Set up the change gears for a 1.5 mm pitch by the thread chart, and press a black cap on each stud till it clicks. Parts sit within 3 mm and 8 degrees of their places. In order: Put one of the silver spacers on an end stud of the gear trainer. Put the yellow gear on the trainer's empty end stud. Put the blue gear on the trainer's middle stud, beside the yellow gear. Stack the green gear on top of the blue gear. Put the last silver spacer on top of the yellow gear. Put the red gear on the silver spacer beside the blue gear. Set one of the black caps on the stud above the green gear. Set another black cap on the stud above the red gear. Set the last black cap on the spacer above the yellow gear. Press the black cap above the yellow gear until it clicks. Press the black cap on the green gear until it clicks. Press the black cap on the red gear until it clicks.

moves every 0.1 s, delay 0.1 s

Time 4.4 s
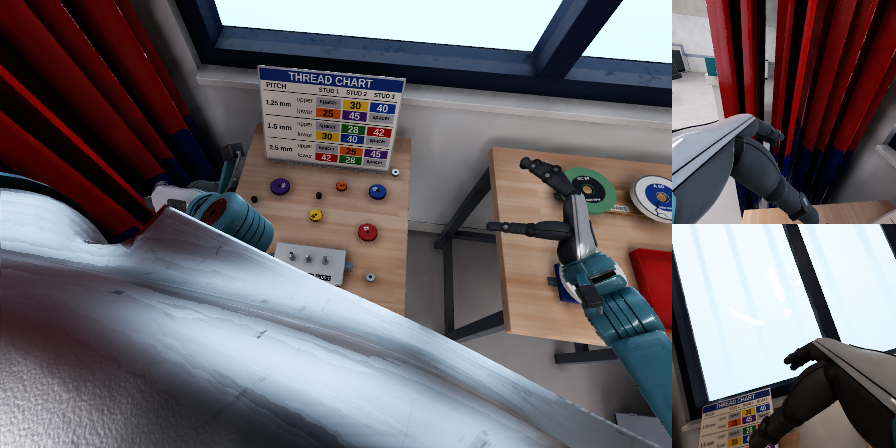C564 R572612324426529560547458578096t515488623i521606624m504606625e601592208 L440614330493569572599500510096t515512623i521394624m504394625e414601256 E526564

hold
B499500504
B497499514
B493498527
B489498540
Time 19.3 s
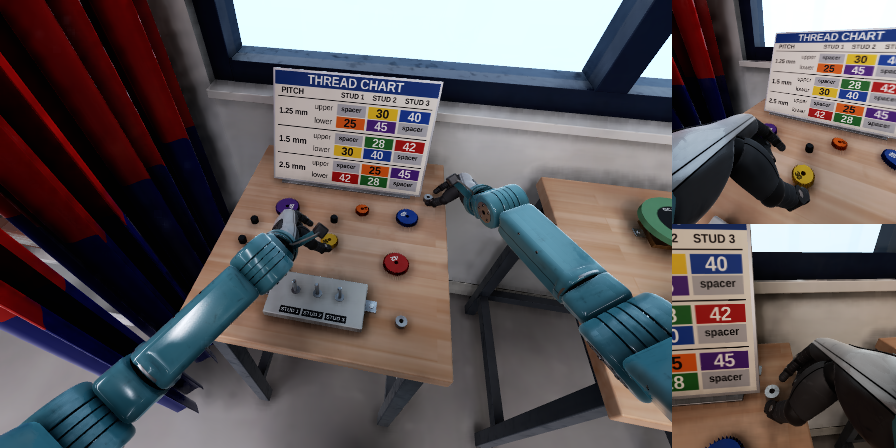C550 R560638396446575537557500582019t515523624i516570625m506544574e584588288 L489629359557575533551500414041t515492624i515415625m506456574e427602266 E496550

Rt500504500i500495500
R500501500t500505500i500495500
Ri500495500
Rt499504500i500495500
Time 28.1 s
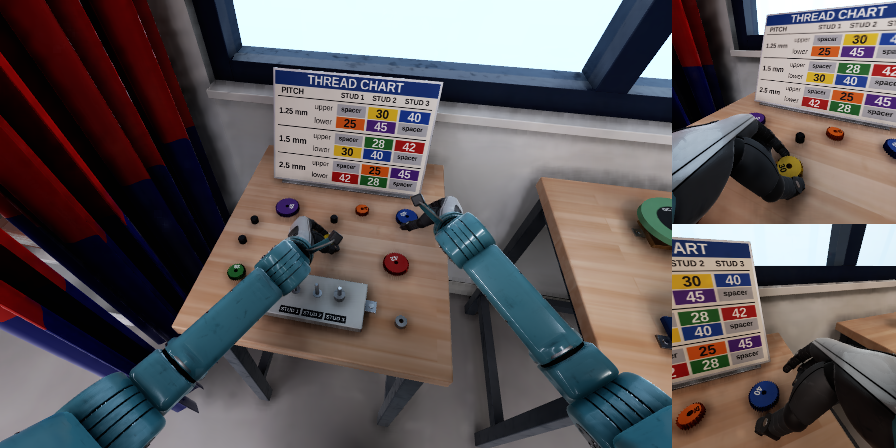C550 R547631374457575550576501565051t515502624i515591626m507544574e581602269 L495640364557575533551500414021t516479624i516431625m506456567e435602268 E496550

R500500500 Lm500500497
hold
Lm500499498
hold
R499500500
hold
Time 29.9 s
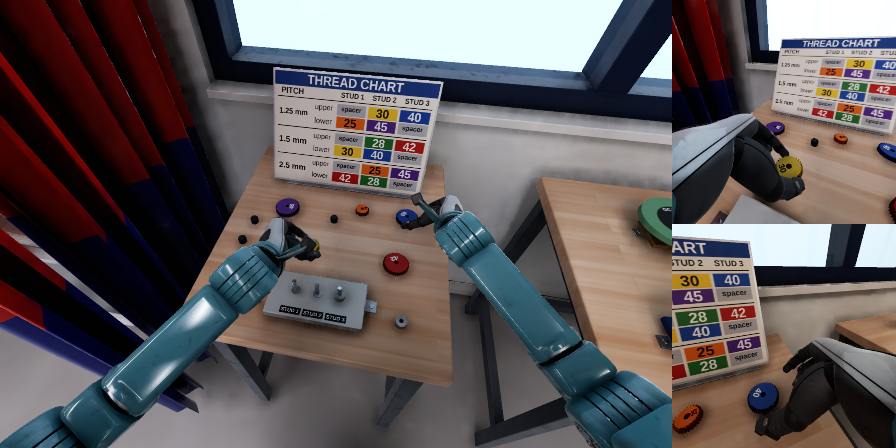C550 R547631374457576550576500565051t515502624i515591626m507544574e581602269 L484623344557576533550500414022t516479624i515430625m506455563e418605256 E496550

L486495461t501487498i502513497e479502471
L490504473t501485497i502514497
L495507485
L498505495t500490498i501510498
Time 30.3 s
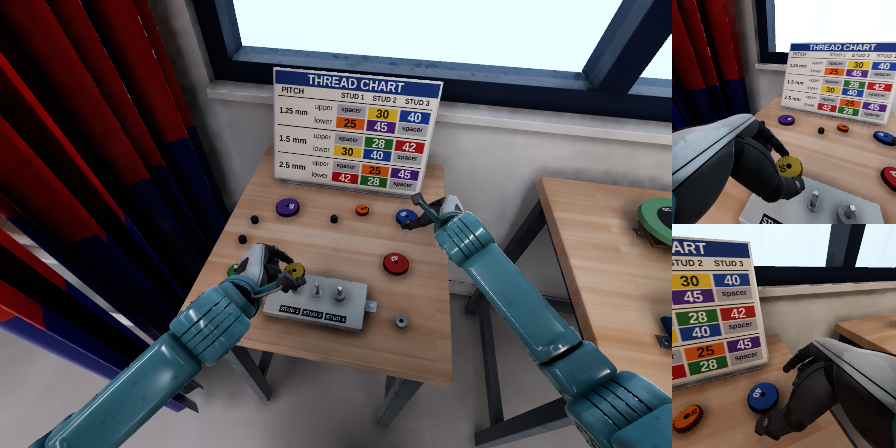C550 R547631374458576550576500565051t515502624i515591626m507544574e581602269 L479624332557576533550500414021t516479624i515430625m506455563e412605246 E496550

Lt500495499i501506499
L500500500
Li501506499
hold
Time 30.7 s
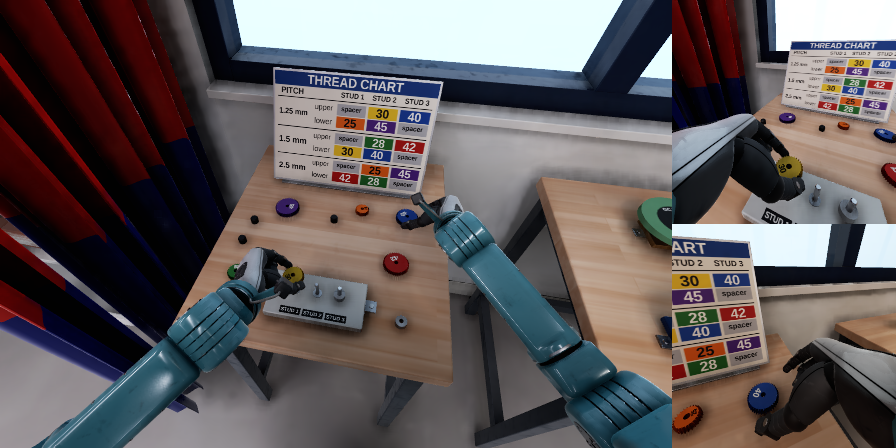C550 R547631374458576550576500565051t515502624i515591626m507544574e581602269 L479624332557576533550500413022t516480624i515430625m506455563e411605246 E496550

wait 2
L500501500
L500504500
L500506500
L500506500
L500505500
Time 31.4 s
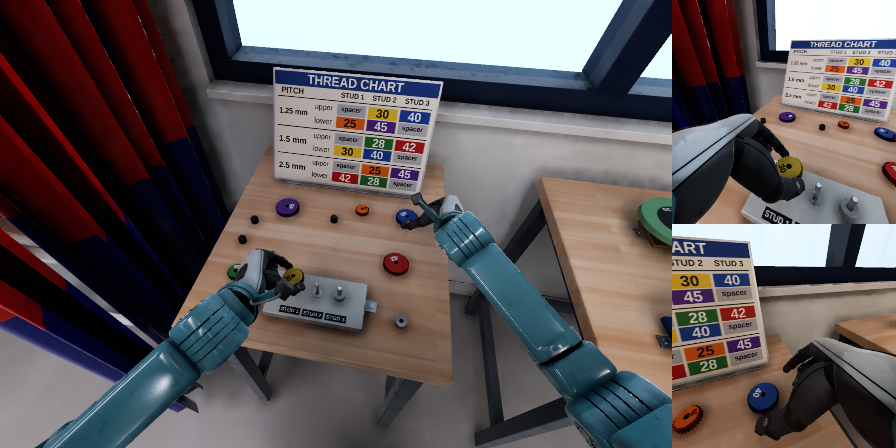C550 R547631374458576550576500565051t515502624i515591626m507544574e581602269 L479625332557576533550500413022t516480624i515430625m506455563e412605245 E496550

L500505500
L500506500
L500506500
L500506500
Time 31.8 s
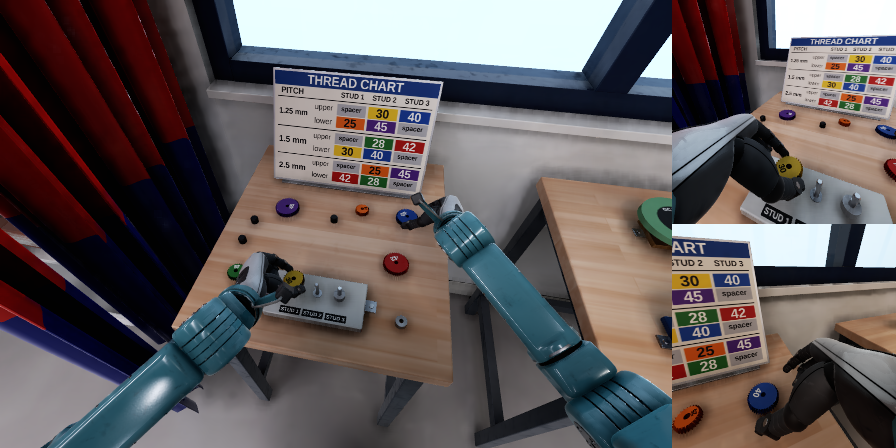C550 R547631374458576550576500565051t515502624i515591626m507544574e581602269 L479628332557576533550500413022t516480624i515430625m506455563e412606244 E496550

L500505500
L500505500
L500505500
L500506500
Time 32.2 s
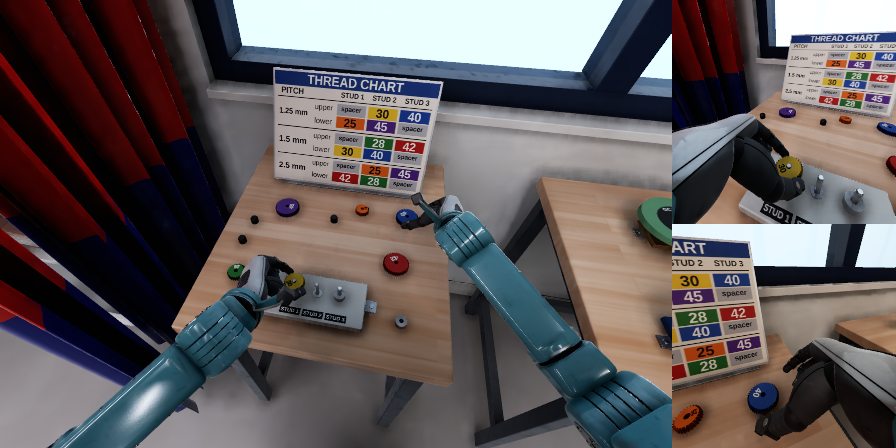C550 R547631374458576550576500565051t515502624i515591626m507544574e581602269 L479630332557576533550500413022t516480624i515430625m506455563e412606244 E496550

L500506500
L500505500
L500505500
L500505500
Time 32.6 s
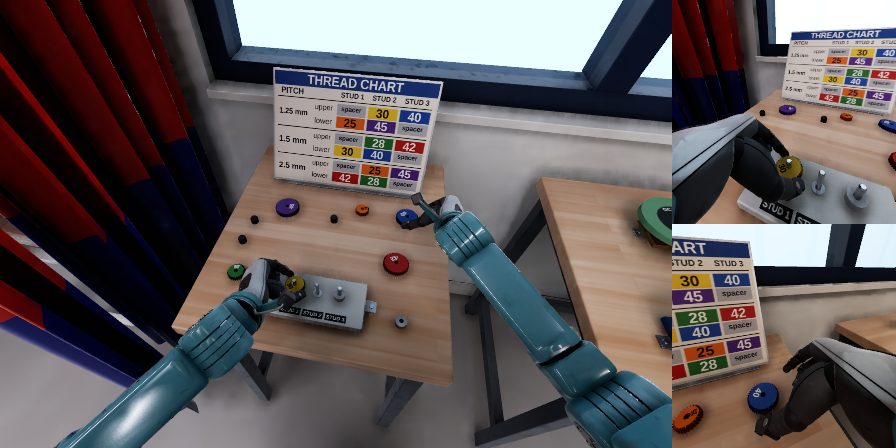C550 R547631374458576550576500565051t515502624i515591626m507544574e581602269 L479632332557576533550500413022t516480624i515430625m506455563e412606243 E496550

L500506500
L500505500
hold
hold
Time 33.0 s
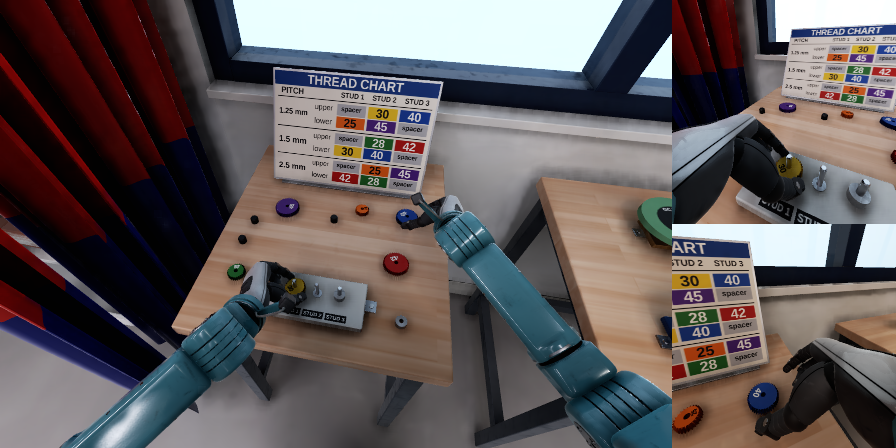C550 R547631374458576550576500565051t515502624i515591626m507544574e581602269 L479635332557576533550500413022t516480624i515430625m506455563e413606242 E496550

hold
R497507505t500501500 L500499500t500497500i500503500
R495514511t500505500i500496500m500500499 L500498500t501500500i500501500
R493515513t500502500i500499500m499500500 Lt500501500i500499500
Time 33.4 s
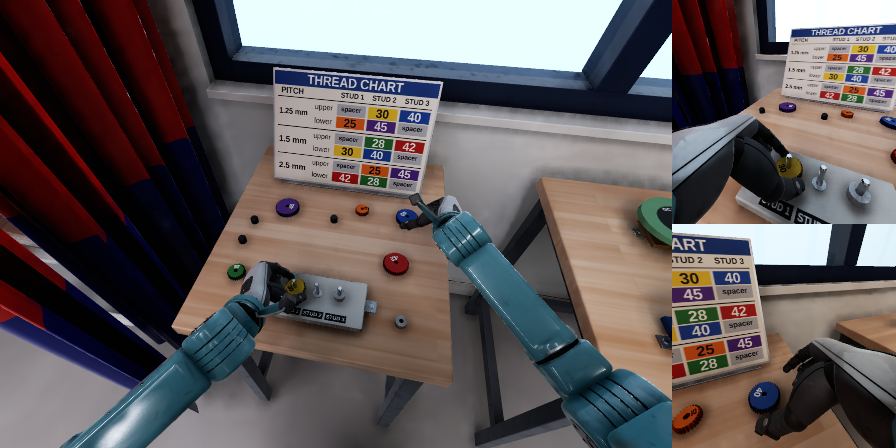C550 R545635377458576550576500565047t515504624i515589626m507544574e579602270 L479634332557576533550500413024t516481624i515429626m506455563e413606242 E496550

R493513510t500505500i500496500 L500498500t500502500i500499500
R494511508t500504500i500497500m500500501 L500493500t500502500i500498500e497497505
R495510506t500504500i500496500 L500486500t500503500i500497500
Rt500504500i500496500 L498478501t500504500i500493500m500501504
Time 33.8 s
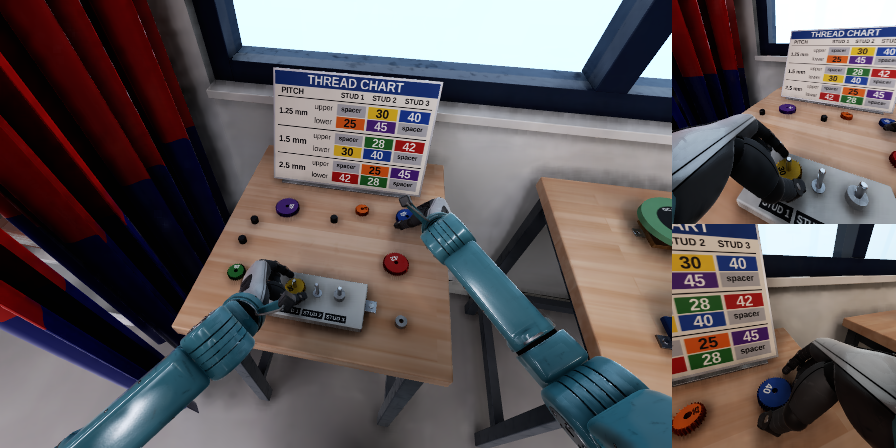C550 R543639380458576550576500565042t515508624i516586626m506544574e574602273 L479631332557576533550500413027t516483624i515427626m506455563e412606244 E496550

R499502501t500504500i500496500 L493473502499499501500t499500500i500497500m500500506
Rt500504500i500496500 L478483504498494502500t499504500i500493500m500500506
Rt500504500i500496500 L464497506497489504500t499506500i500493500m500500506e489496499
Ri500496500 L455506507496486505500t500506500m500501505e488496497
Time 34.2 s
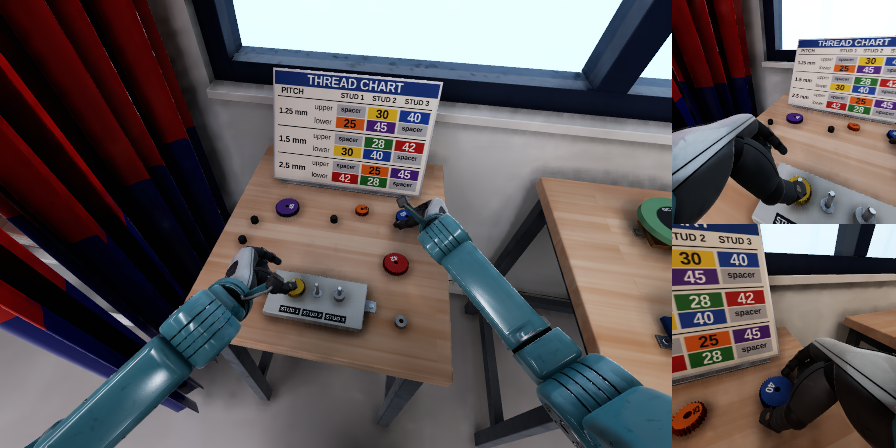C550 R543640381458576550576500565035t515512624i516581626m506544575e574602274 L470625333552578535557499418035t515487624i515419626m506456570e409604245 E496550

Rt500503500i500495500 L452509508496485505500e488495497
Rt500504500i500495500 L453510508496486505500m500500502
Rt499500500i500499500 L457509507496487505500
Rt500506499i500494499m500500498 L467507505497490504500
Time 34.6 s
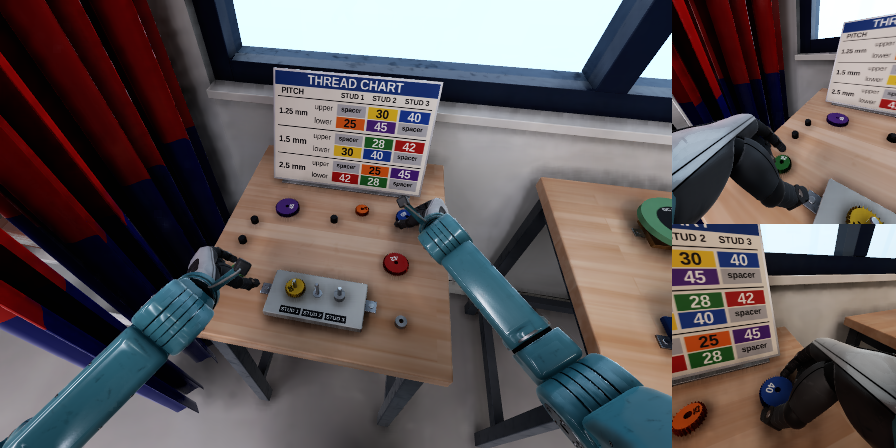C550 R543640381458576550576500565032t515513625i515578626m506544575e574602274 L450629337538583540573499431039t515491624i515416626m506457574e404602244 E496550

Rt501512499i501488498m500500497 L478505504498493502500
Rt501516498i501485497m500500497 L489503502
Rm500500497 L496501500500499501500
Rt501518497i502484497m500500497
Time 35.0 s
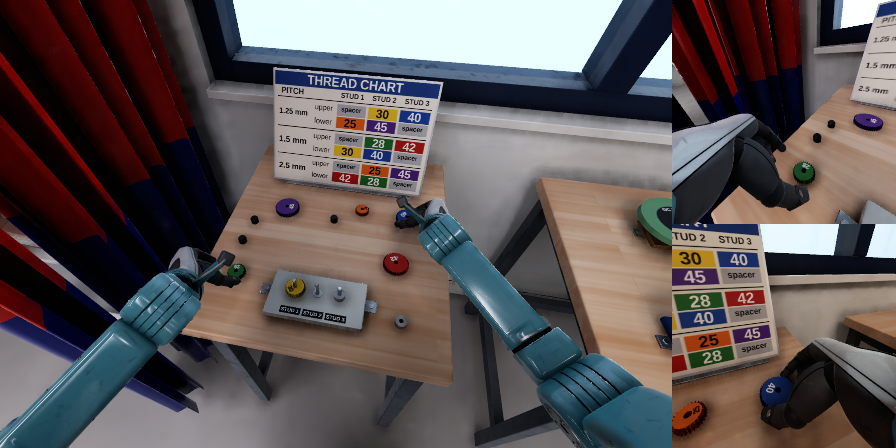C550 R543640381458576550576500565030t516515624i515576625m506544571e574602274 L443630338534585540577500436040t515491624i515416626m506456574e404602244 E496550

Rm500500497
Rm500500497
Rt501517497i501484497m500500497
R499494499
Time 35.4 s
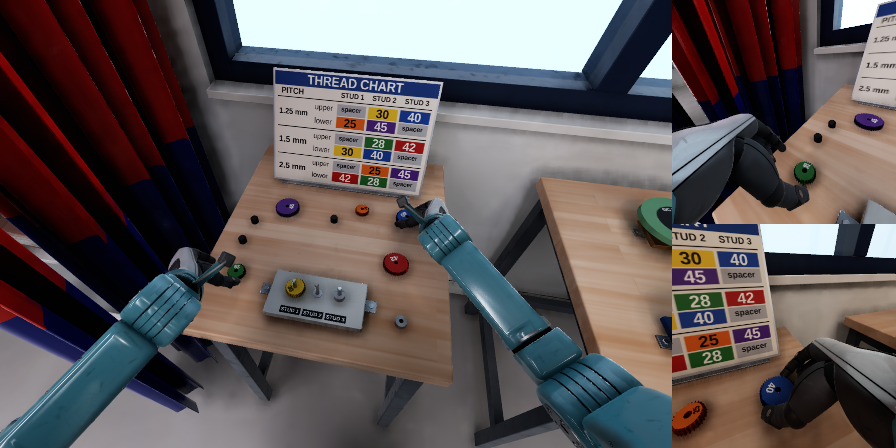C550 R543640381458576550576500565030t516515624i516576625m506544567e574602274 L443630338534585541577500436040t515491624i515416626m506456574e404602244 E496550

R497483497m500500497
R492475492500497500500
R485475486500491500500e515499496
R479480479500486500500m500501498e519499493
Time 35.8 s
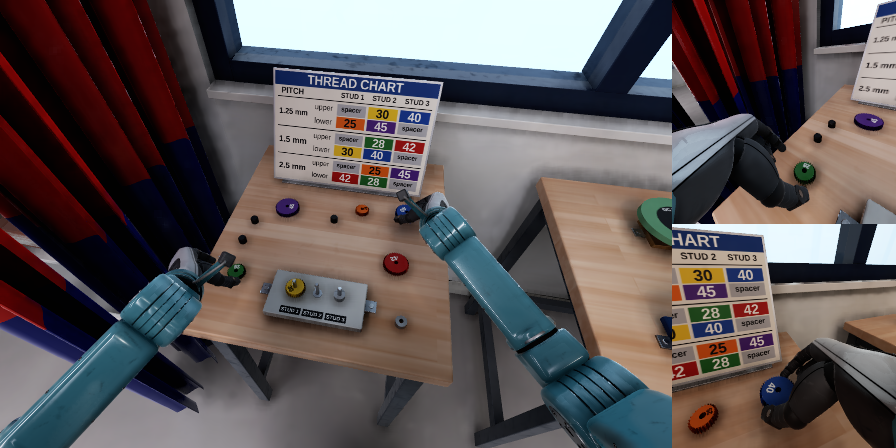C550 R539631377455576547572500569030t516515624i515576625m506544564e577602273 L444630338534585541577500436040t515491624i515416626m506456574e404602244 E496550

R475488474500483500500e518499490
R471492472500481501500e516499490
R470494472500481501500e516497493 L500500500
R471495472500481500500
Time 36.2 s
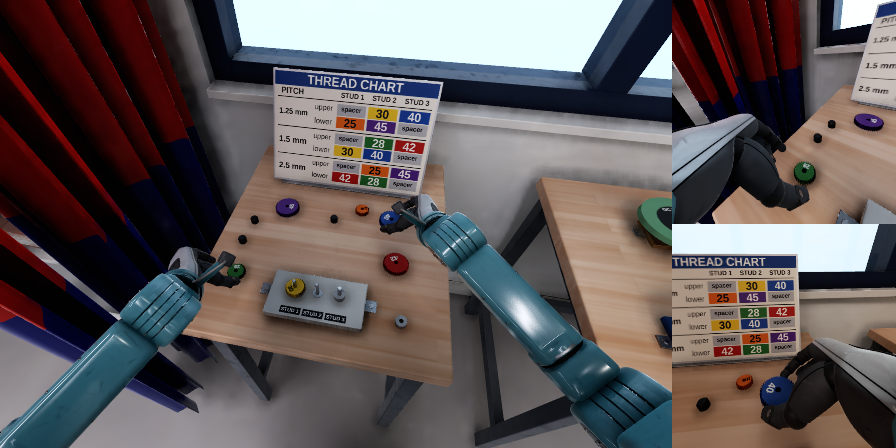C550 R527627365444575534552500585030t516515624i515576625m506545563e584601269 L444630338534585541577500436040t515491624i515416626m506456574e404602244 E496550

R471494472500481500500
R470494472500480500500
R470494472500480500500
R470494472500481501500
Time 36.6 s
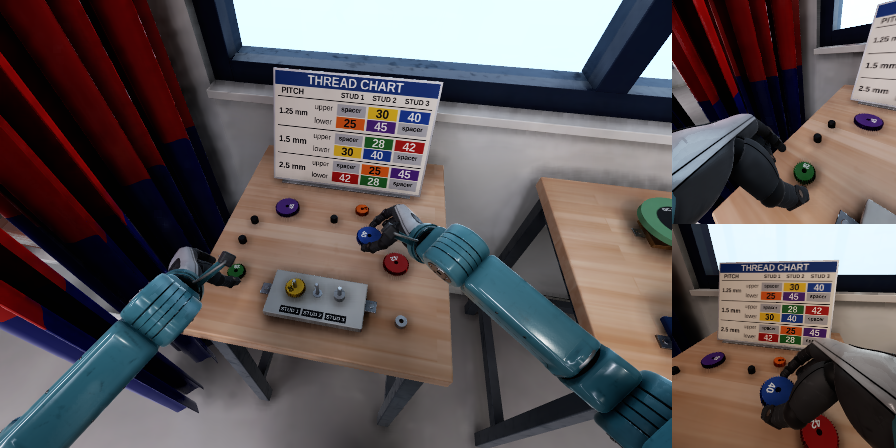C550 R514624352437576517526500597030t516515624i515576625m506545563e589599268 L444630338534585541577500436040t515491624i515416626m506456574e404602244 E496550

R471494472500481501500
R470494472500481500500
R470494472500481500500
R471496474499481500500e502492513
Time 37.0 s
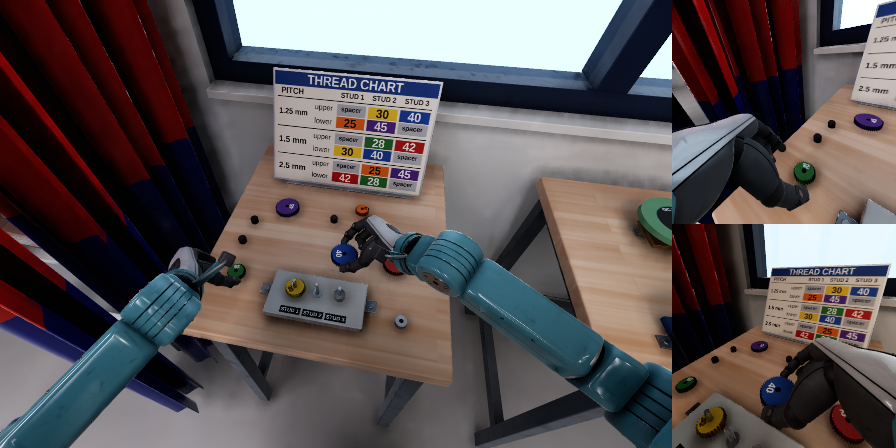C550 R501622339434576499498499600030t516515624i515576625m506545563e590598271 L444630338534585541577500436040t515491624i515416626m506456574e404602244 E496550

R474499476499482500500e501492514
R479503481500485500500
R486508487500489501500
R492508494500493501500
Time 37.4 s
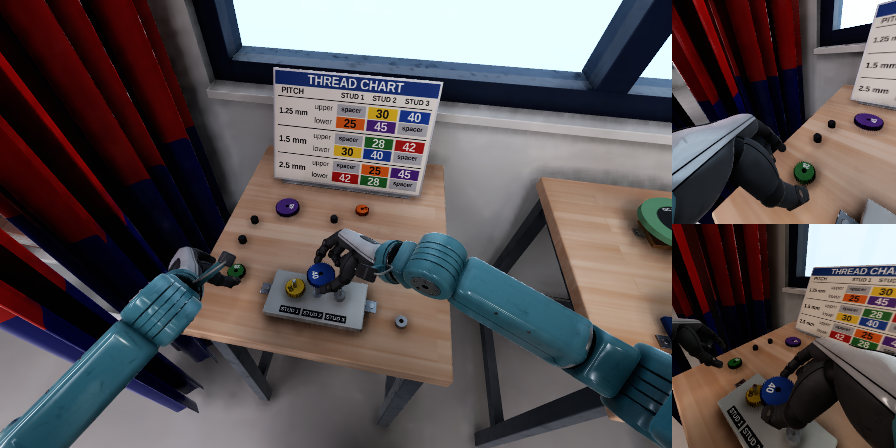C550 R492623330436576485476500597030t516515624i515576625m506545563e590595275 L444630338534585541577500436040t515491624i515416626m506456574e404602244 E496550

hold
hold
hold
R500500500
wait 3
R500501500500499500500
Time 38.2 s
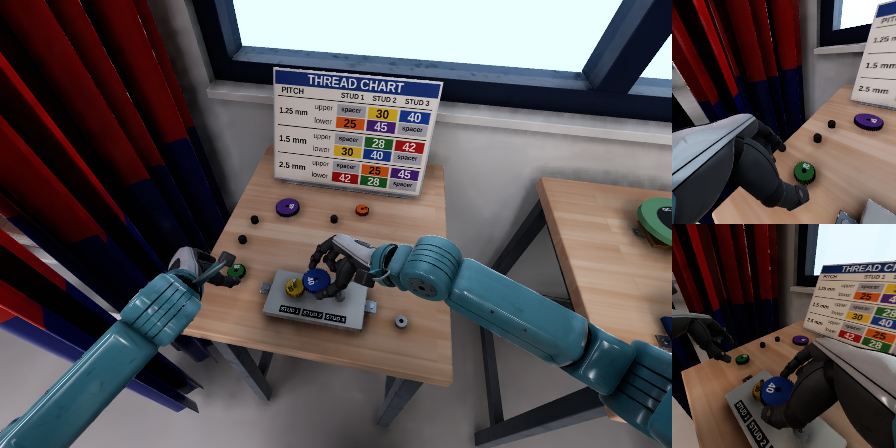C550 R491624330436575483474500596030t516515624i515576625m506545563e590595275 L444630338534585541577500436040t515491624i515416626m506456574e404602244 E496550

R499503500500497500500
R499505500500496500500
R500505500
R501505500
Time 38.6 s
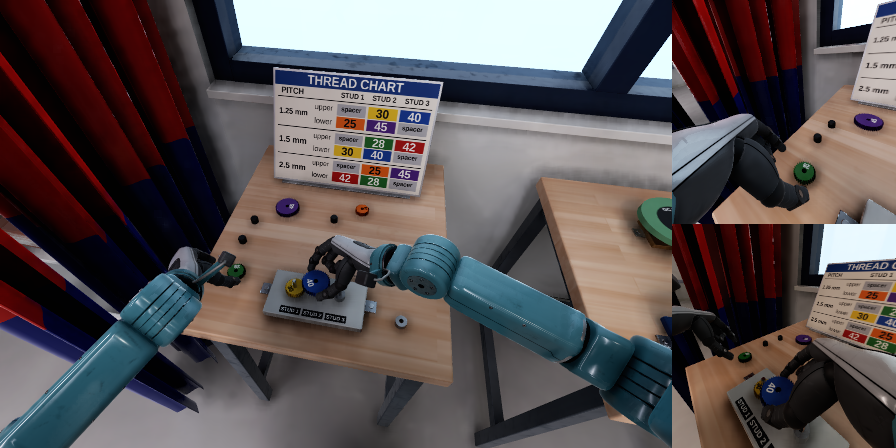C550 R491626330437575480470500595030t516515624i515576625m506545563e590594276 L444630338534585541577500436040t515491624i515416626m506456574e404602244 E496550

R500506500t500517497
R500506500
R500507500
R500506500
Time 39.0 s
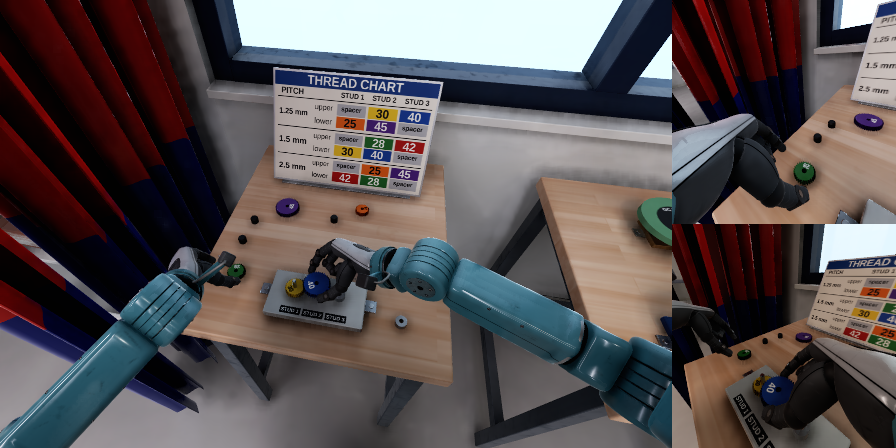C550 R491628330437575480470500595030t515515624i515577625m506545563e590595276 L444630338534585541577500436040t515491624i515416626m506456574e404602244 E496550

R500505500
R500505500
R500506500
R500506500
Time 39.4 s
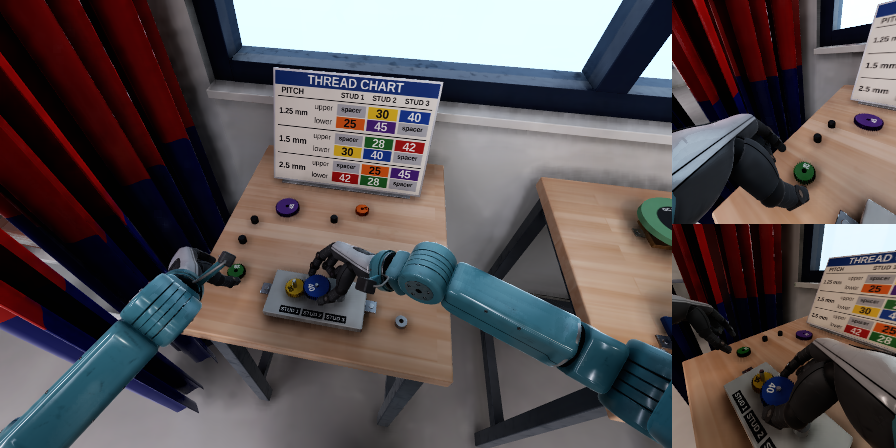C550 R491631330437575480470500595030t515515624i515577625m506545563e589595275 L444630338534585541577500436040t515491624i515416626m506456574e404602244 E496550

R500506500
R500505500
R500505500
R500506500
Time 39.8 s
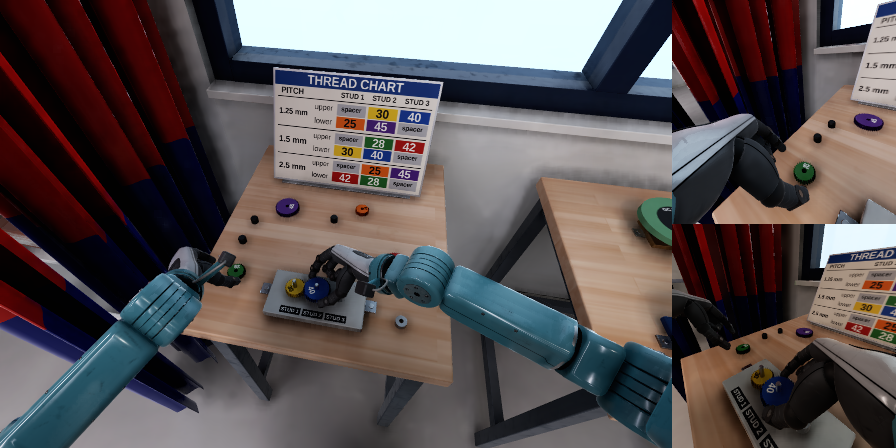C550 R491633330437575480470500595030t515515624i515577625m506545563e589596275 L444630338534585541577500436040t515491624i515416626m506456574e404602244 E496550

R500506500
R500504500
hold
hold
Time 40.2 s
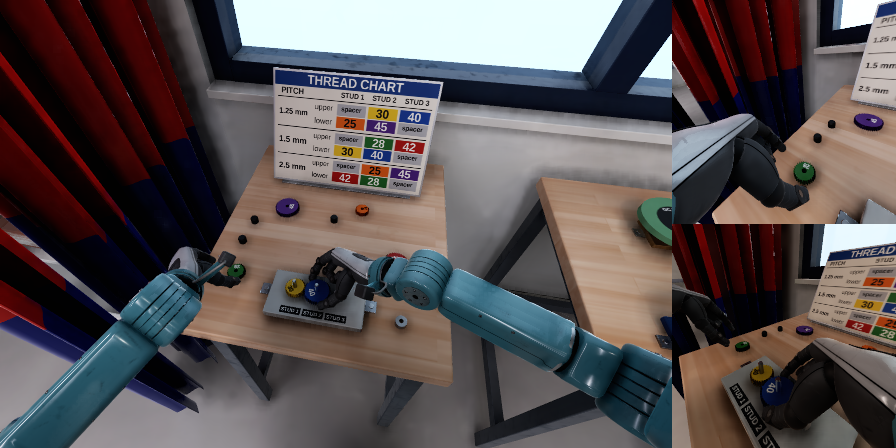C550 R491635330437575480470500595030t515515624i515577625m506545563e588596275 L444630338534585541577500436040t515491624i515416626m506456574e404602244 E496550

Rt501508499i501492499 L502508505t500498500i500501500
R500500500t500499500i500499500 L504516510t500494500i501505500m500500499
R500499500i500501500 L504518511t500498500i500502500m500500501
R500497500t500499500i500501500 L504515509t500496500i500505500e505501506
R500491500t500498500i500502500 L504513507t500496500i500505500m500500501
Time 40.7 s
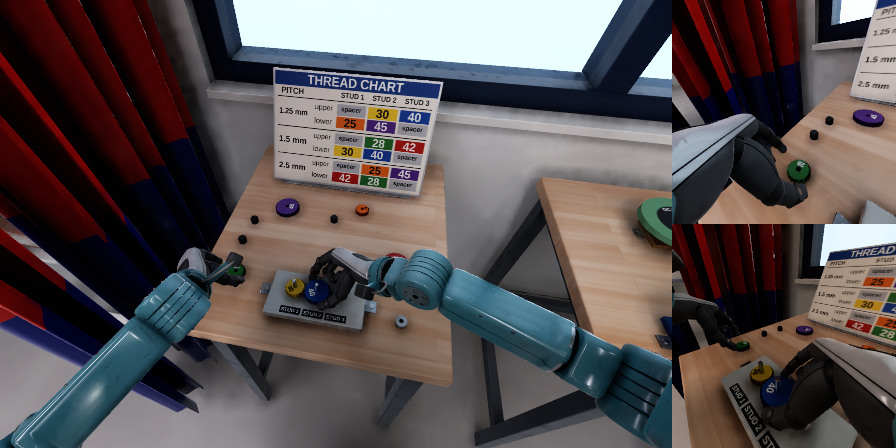C550 R491634330437575480470500595033t515513624i515579625m506545563e588596275 L445637342534585540577500436034t515487624i515420626m506456575e407603246 E496550

R500483500t500497500i500502500 L504510505i500505500
R503476498500501500500t500494500i500507500m500499504 L503506503t500496500i500505500
R508473496500503500500t501504500i500497500m500499512 L501502501t500496500i500506500
R516483492500509499500i500496500m500499510 Lt500496500i500506500
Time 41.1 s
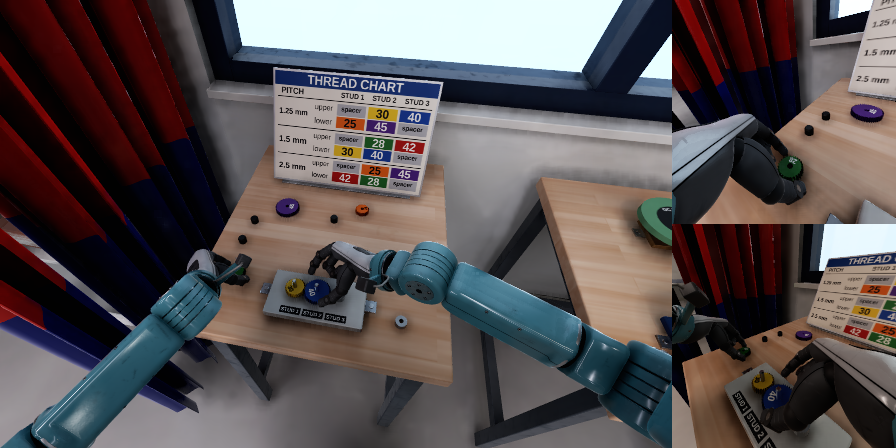C550 R492627329437575481471500596039t515510624i515583625m506544565e591595275 L447640344534585541577500436027t515483624i515426626m506456575e408604247 E496550

R524496488499515498500t501511500i501490500m500500505 Lt500496500i500506500
R530503486499518498500t500503500i500498500m500500502 Lt500496500i500506500
R532505486500519498500t500503500i500496500m500500501e514507464 Lt499500500i500502500
R532505485500519497500t499499500i499501500 Lt500495499i501506498m500500498
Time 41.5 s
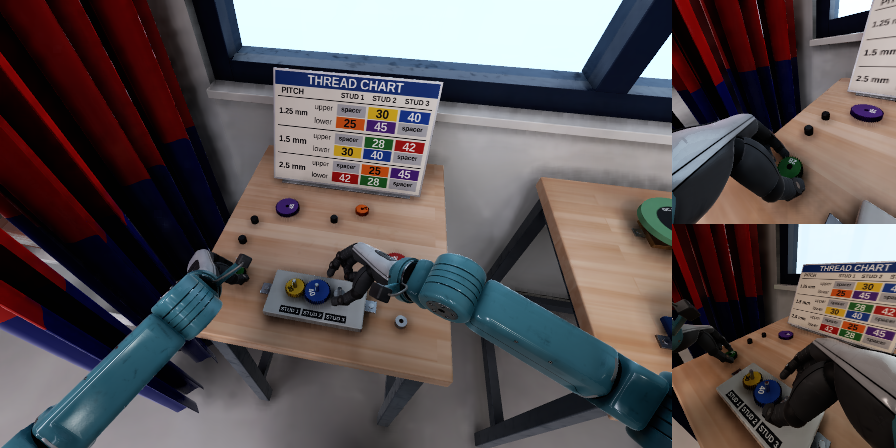C550 R502625325436577495493501600026t516518624i516575625m506543574e596598261 L446639344534585541577500436022t515480625i515431626m506456575e408604247 E496550

R532505485500519497500 Lt500489498i501511497m500500497
R532506485499519498500t500499500 Lt501485497i502514496m500500497
R531507484499519498500i500501500 Lm500500497
R531507484500519497500 Lt501485497i502514496m500500497
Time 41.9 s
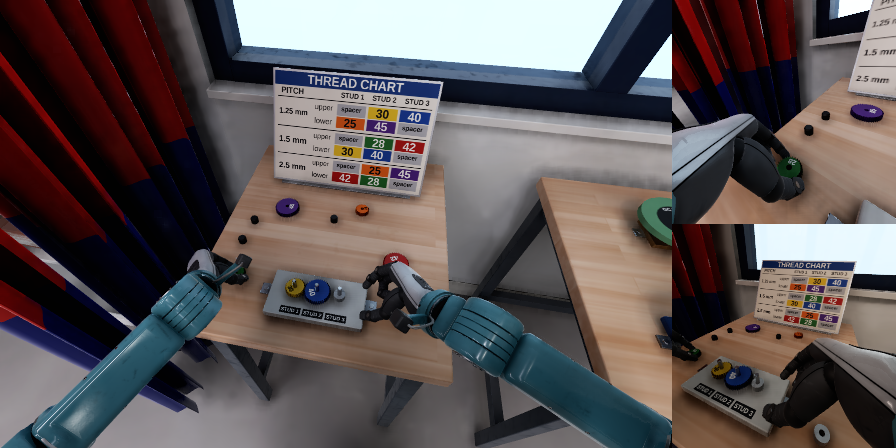C550 R518627318441579514524501597027t515517624i515576625m506543574e600600245 L446639343534585541577500436020t515479624i516433625m506456571e408604247 E496550

R530506485500519497500 Lm500500497
R529506486499519498500e499499469 Lt501490498i501509498m500500497
R527506487499517498500 Lt501493499i500506499m500500497
R521504490500513498500 Lm500500497
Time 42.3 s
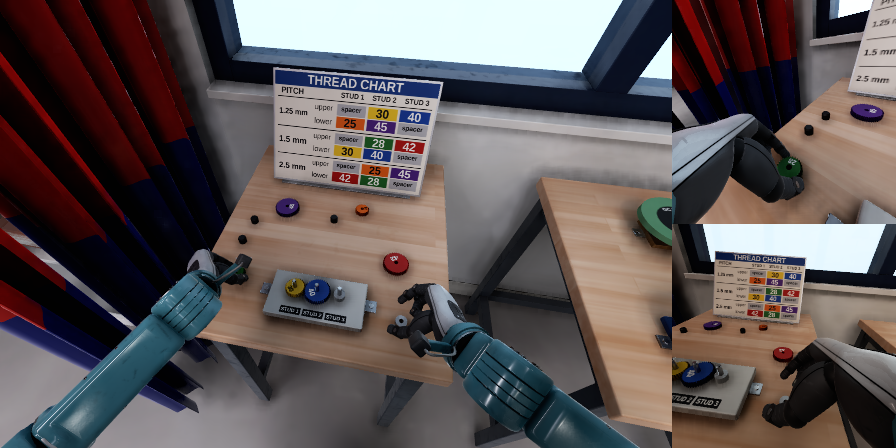C550 R530629313448581527547501588027t515517624i515576625m506543574e600599231 L446640343534585541577500436020t515479624i516432625m506456568e408604247 E496550

R514503493500509498500 Lm500500497
R507502496500505499500
hold
R500500500 Lt500493499m500499499
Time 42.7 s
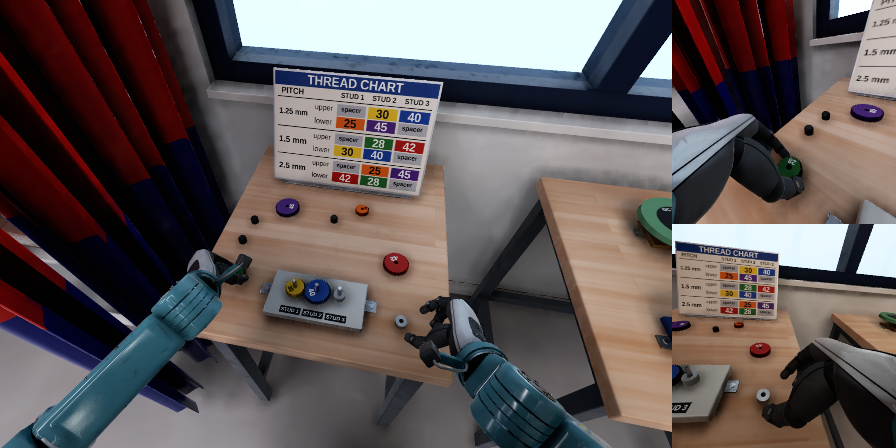C550 R535630311453582533557500582027t515517624i515576625m506543574e599599226 L446640343534585541577500436020t516479624i515432625m506456565e408604247 E496550

hold
L500498500
L502488499
L506477499500501500500
L514474497500506500500
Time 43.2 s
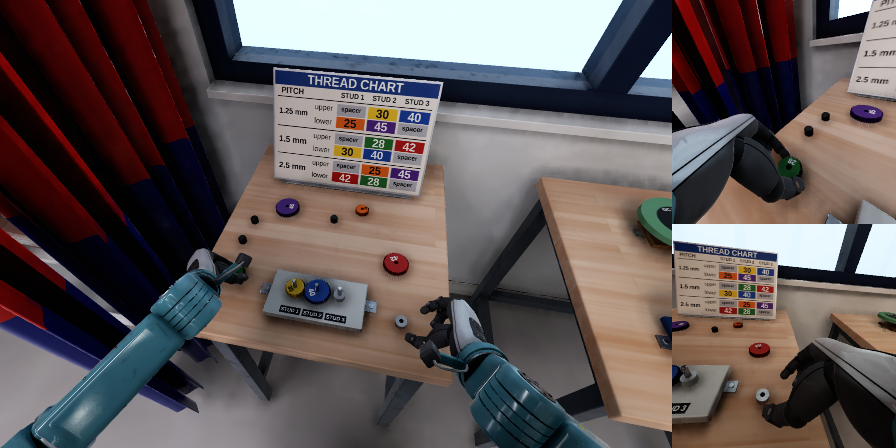C550 R535630311453582533557500582027t515517624i515576625m506543574e599599226 L447636343534585541577500436021t515479624i515432625m506455564e408603248 E496550

L522476494500511500500
L528482492500516500500e493495506
L531488491500519500500e493495507
L533491491500520499500e495496508
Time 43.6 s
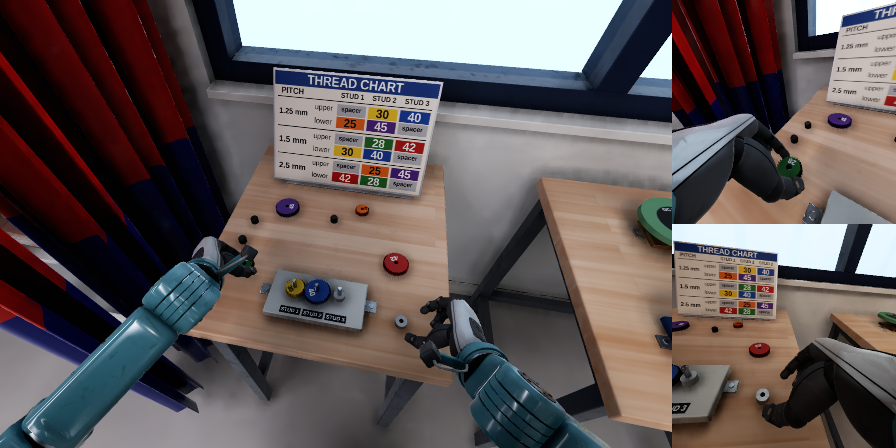C550 R535630311453582533557500582027t515517624i515576625m506543574e599599227 L457627340540585534564500423021t515479624i515432625m506455564e406602250 E496550

L534492491500519499500e497496509
L534492491500519500500
L533492491500520500500
L533491491500520500500
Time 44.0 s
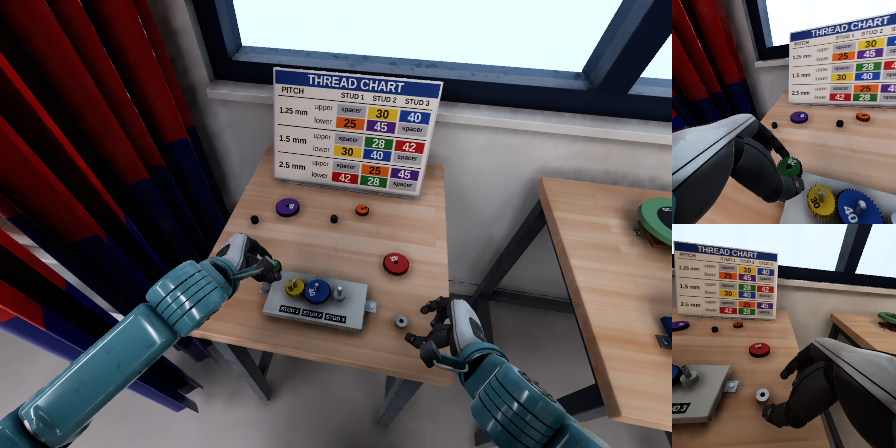C550 R535630311453582533557500582027t515517624i515576625m506543574e599599227 L474623335549585519536500407021t515479624i515432625m506455564e406600255 E496550

L533492491500519499500t501491499i501509498
L530496492500519499500m500500499
L526501494500517500500
L519505496499513500500t500490498i501511497
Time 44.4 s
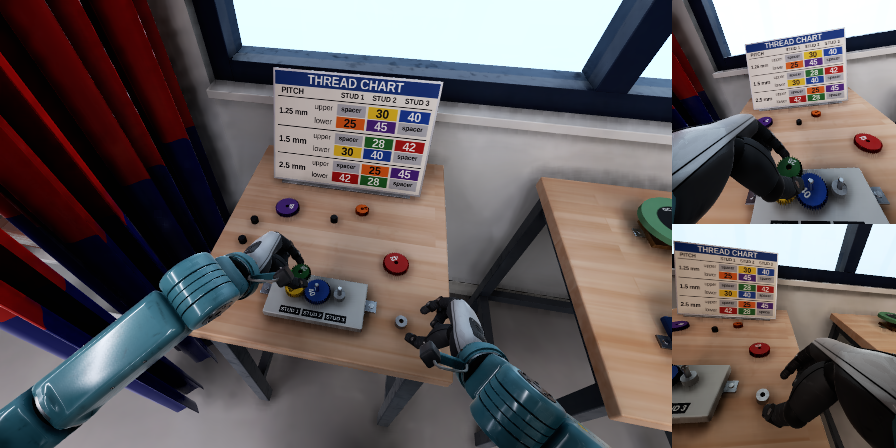C550 R535630311453582533557500582027t515517624i515576625m506543574e599599226 L485621332552585507512501401020t516479624i515432625m506455563e407598260 E496550

L512507497499509499500t500493499i501508499
L505506498500505499500
L501502500
Li501508498m500500501
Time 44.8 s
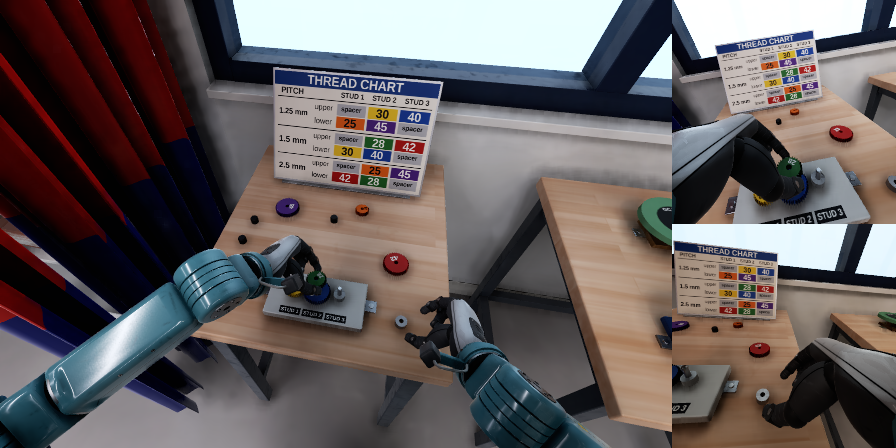C550 R535630311453582533557500582027t515517624i515576625m506543574e599599226 L490624330553585500501500400021t515479624i515432626m506455563e407598261 E496550

hold
L500500500
hold
hold
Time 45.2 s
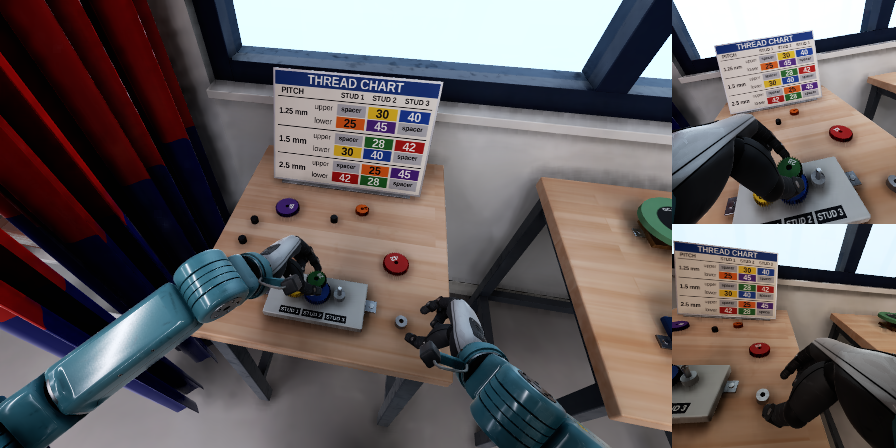C550 R535630311453582533557500582027t515517624i515576625m506543574e599599226 L490624330553585500501500400021t515479624i515432626m506455564e407598261 E496550

L500501500
L500503501
L500505501
L500506501
L500505500
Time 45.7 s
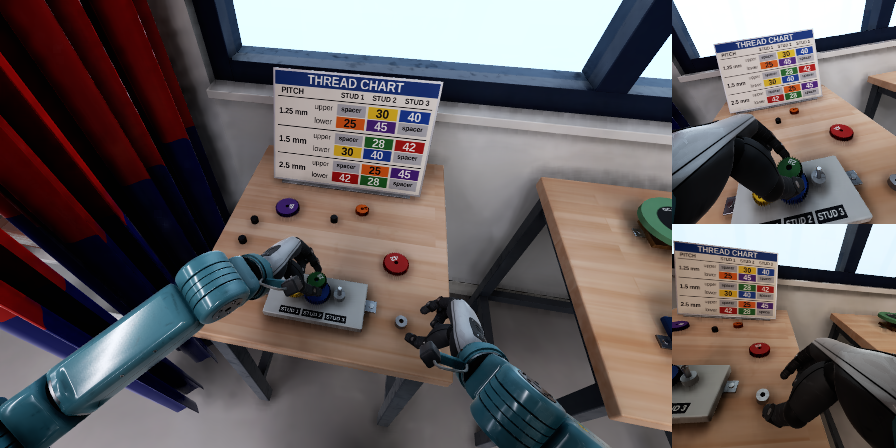C550 R535630311453582533557500582027t515517624i515576625m506543574e599599226 L490625331553585500501500400021t515479625i515432626m506455564e407598261 E496550

L500505500
L500505500
L500506500
L500506500i501506499
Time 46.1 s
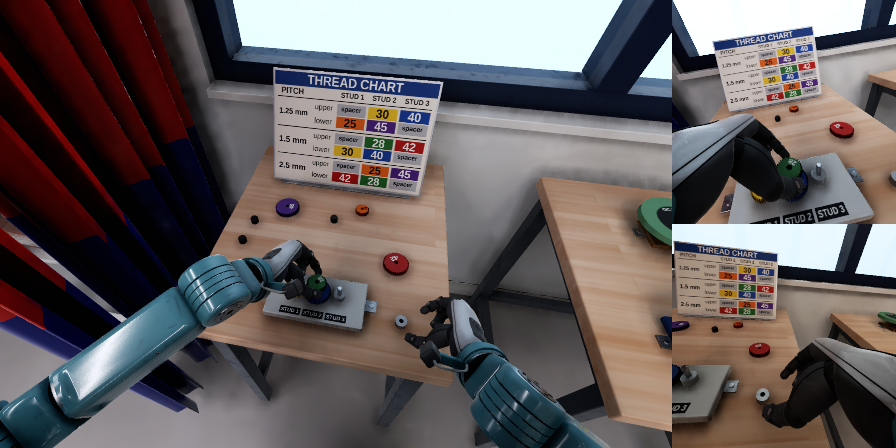C550 R535630311453582533557500582027t515517624i515576625m506543574e599599227 L490627330553585500501500400021t516480625i515433625m506455564e408599260 E496550

L500506500e498499501
L500505500e498498501
L500505501
L500505501
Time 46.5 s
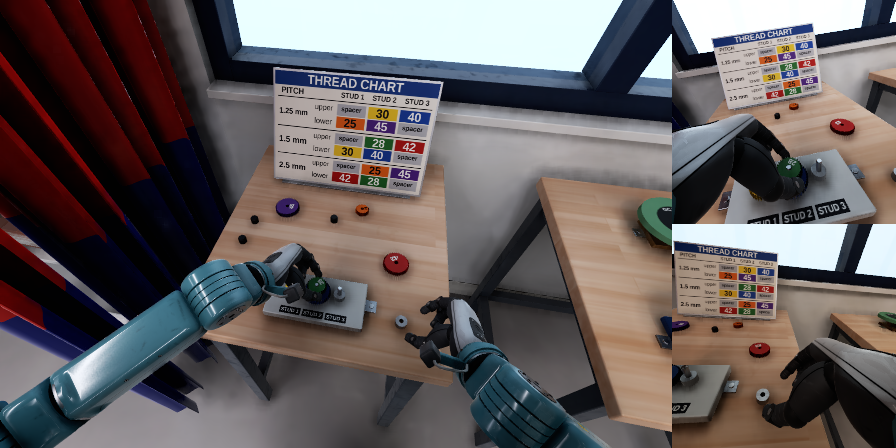C550 R535630311453582533557500582027t515517624i515576625m506543574e599599227 L490630330553585500501500400021t515480625i515433626m506455564e407599260 E496550

L500506500t501490498i501508498
L500504500t501488498i501510498m500500499
Lt501490498i501508498
Lt501492499i501506499
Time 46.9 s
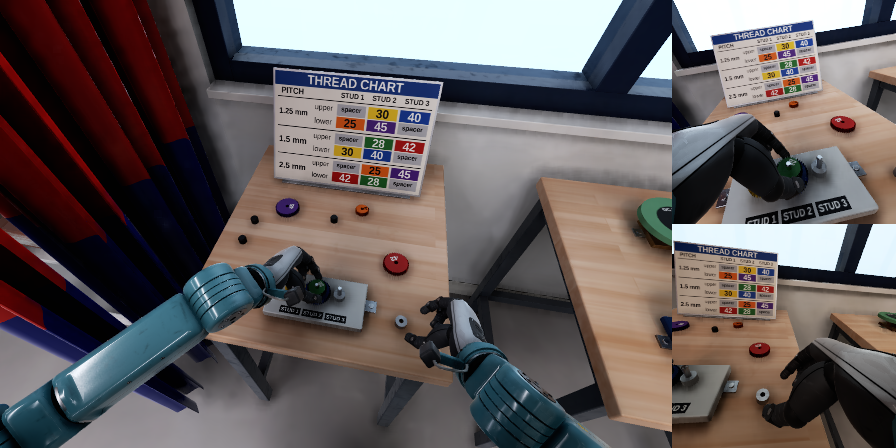C550 R535630311453582533557500582027t515517624i515576625m506543574e599599227 L490631330553585500501500400020t515479624i515433626m506455563e407599259 E496550

Li501506498
hold
R498504503t500501500i500499500 Lt500496499i500503499
R495512507t500505499i500495499m500500499 Lt500499500i500500501
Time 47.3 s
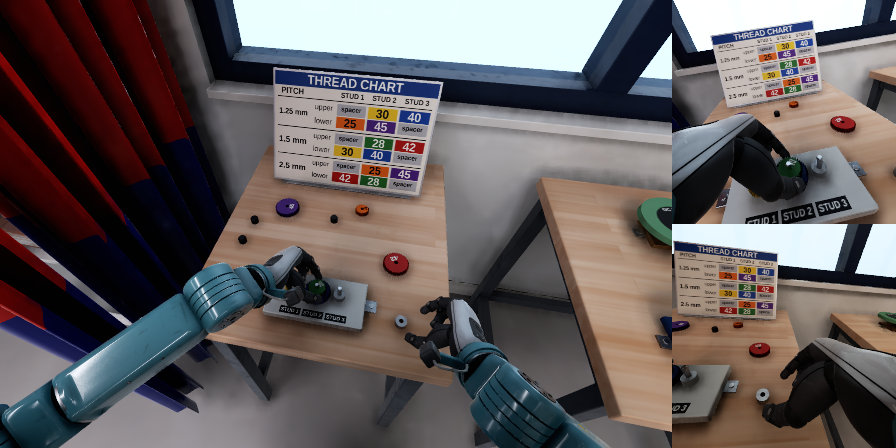C550 R535631311453582533557500582027t515517624i515576625m506543574e598600227 L490631330553585500501500400021t515480625i515432625m506455563e407599259 E496550

R492516509t500502500i500498500m500500501 L500499501t500501500i500499501
R492515509t500504500i500496500 L500498501t500501500i500499500
R493513507t500503501i500496501m500500501 L501495500t500502500i500498500
R494512505t500504500 L501490500t500502500i500497500
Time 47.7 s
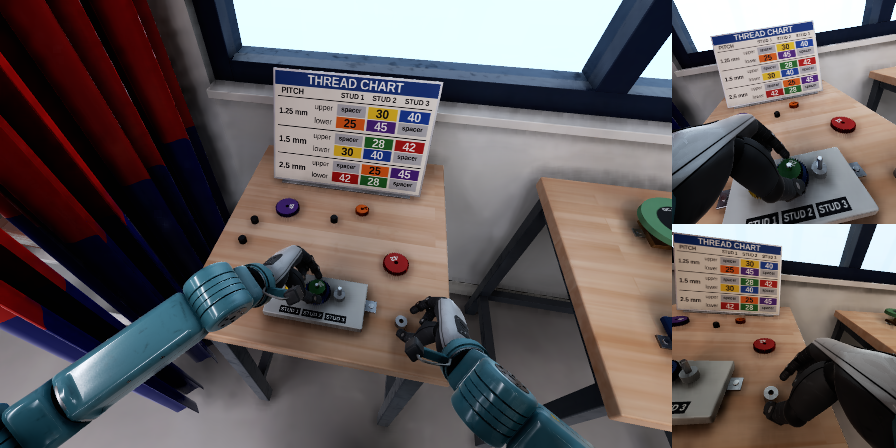C550 R531638315453582533557500582020t515522624i515571626m506543575e594602228 L490630330553585501501500400025t515482625i515430626m506455563e407599260 E496550

R495508503t500504500i500495500 L497485502500499500500t500506500i500491500m500501504
Rt500504500i500493500 L492480506500497500500t500504500m500502507
Rt500504500i500493499 L485482514501492499500t500501500m500502507
Rt499504500i500493500 L476491523501487498500m500500506
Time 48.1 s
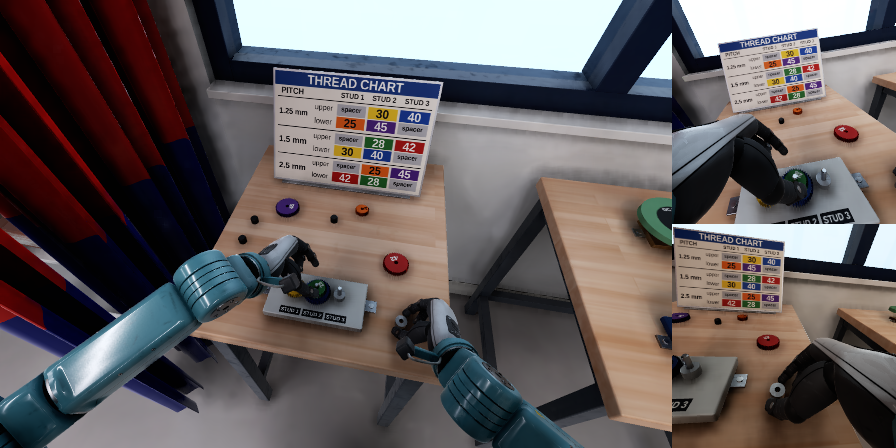C550 R530639316453582533557500582012t516526624i515564626m506543575e592603229 L487623334554584504507501400031t515486625i515422626m506457569e406598261 E496550

Rt500504500i501494500 L469499528501483497500m500499505
Rt500504500i501495500 L467501530501482497500t500499500
Rt500503499i500497498m500500499 L467502530502482497500
Rt501507498i501493497m500500497 L468502530502482497500e503502500
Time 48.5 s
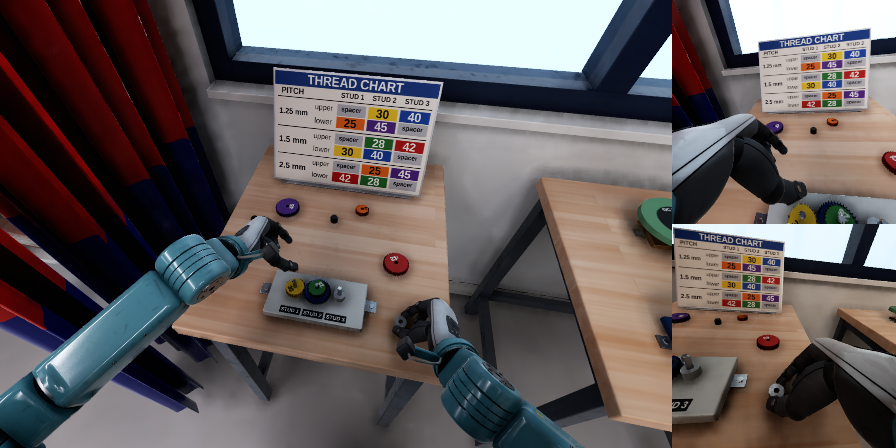C550 R530639316453582533557500582009t515528625i516561626m506543575e592603229 L473623347555581519531501405031t515485625i515422626m506456574e406598260 E496550

R500501500t501510497i501490496 L469502529502481497500e505502502
Rm500500497 L470502528502481498500
Rt501510497m500500497 L472504526501482498500
Rm500500497 L474505524501482497500
